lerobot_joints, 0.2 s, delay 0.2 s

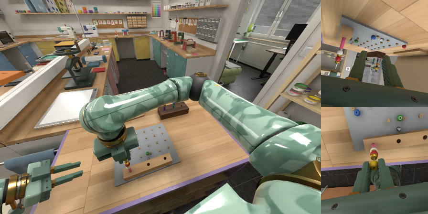R joints 93 13 -87 114 125 -113 -41, 341 6 175, -1 1 -100, -1 -100 -1, 16. L joints 93 71 -118 118 -51 25 99, 407 181 111, 21 -80 -57, 97 26 0, 30. Torso joints 356. Base. Head -25 41. Camera 136 -36 551, 69 -32 -65, -43 -90 0
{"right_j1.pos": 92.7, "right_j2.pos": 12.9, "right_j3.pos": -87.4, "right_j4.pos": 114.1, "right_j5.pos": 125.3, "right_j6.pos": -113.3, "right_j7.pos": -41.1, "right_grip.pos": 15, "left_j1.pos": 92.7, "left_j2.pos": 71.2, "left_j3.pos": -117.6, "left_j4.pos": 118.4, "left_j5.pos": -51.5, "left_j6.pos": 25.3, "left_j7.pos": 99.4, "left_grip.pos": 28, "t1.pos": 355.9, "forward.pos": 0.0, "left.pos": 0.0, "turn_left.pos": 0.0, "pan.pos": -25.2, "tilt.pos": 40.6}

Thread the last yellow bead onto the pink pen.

{"right_j1.pos": 88.9, "right_j2.pos": 12.7, "right_j3.pos": -87.8, "right_j4.pos": 113.1, "right_j5.pos": 121.5, "right_j6.pos": -113.6, "right_j7.pos": -41.8, "right_grip.pos": 0, "left_j1.pos": 92.4, "left_j2.pos": 71.1, "left_j3.pos": -117.5, "left_j4.pos": 118.3, "left_j5.pos": -51.3, "left_j6.pos": 25.3, "left_j7.pos": 99.2, "left_grip.pos": 28, "t1.pos": 356.6, "forward.pos": 0.0, "left.pos": -0.1, "turn_left.pos": 0.0, "pan.pos": -25.2, "tilt.pos": 40.6}
